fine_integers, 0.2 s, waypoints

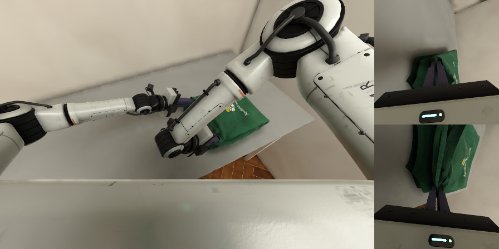R 358 -114 874, 35 -61 -70, 30 -64 71, 6. L 570 -21 872, 48 -72 -50, 21 -46 87, 6. Base. Head 0 58. Camera 139 0 1350, 53 0 -85, 0 -100 0
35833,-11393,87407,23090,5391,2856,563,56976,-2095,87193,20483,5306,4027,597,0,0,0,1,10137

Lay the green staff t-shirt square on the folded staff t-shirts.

35734,-11394,87409,23105,5395,2855,2363,56984,-2080,87196,20500,5215,3975,2396,-4,0,0,1,10134
